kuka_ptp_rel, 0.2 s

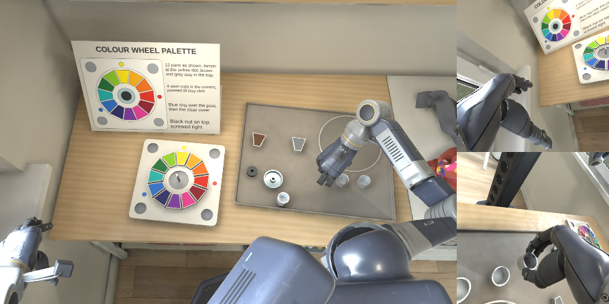R joints 82 70 -90 85 105 -102 -111, 335 -362 834, 0 0 -100, -45 89 0, 26, tips 15 24 124, 24 65 126, 6 65 125, -10 41 57, -22 41 51. L joints -91 -66 145 128 83 -113 19, 316 353 1052, 0 0 -100, -100 0 0, 96, tips 15 12 123, 21 -106 124, 4 -106 125, -13 -107 122, -28 -104 102. Torso joints 527. Base. Camera 70 39 1847, 39 -13 -91, -33 -95 0

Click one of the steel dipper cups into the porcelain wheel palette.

R: PTP_REL {A1 -1.98, A2 -0.09, A3 0.80, A4 0.28, A5 0.34, A6 0.43, A7 2.16}
R: GRIP(10.9)
R: SET_ring({ring_x 0.4, ring_y 1.7, ring_z -0.9})
L: PTP_REL {A1 -0.04, A2 0.00, A3 -0.05, A4 -0.04, A5 -0.06, A6 0.02, A7 -0.01}
